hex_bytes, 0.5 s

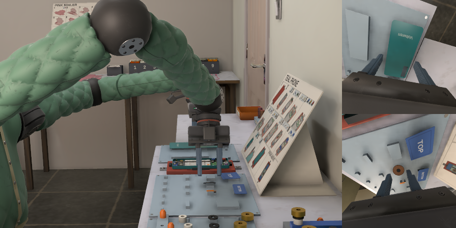R 93 406 1297, -2 91 -42, 100 1 -3, 40. L 75 402 1695, 0 100 0, -1 0 100, 84. Camera 1269, 0 19 98, 100 3 0

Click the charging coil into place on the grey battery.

8307FC8EE8118058A0A268028038008008007FF3C6
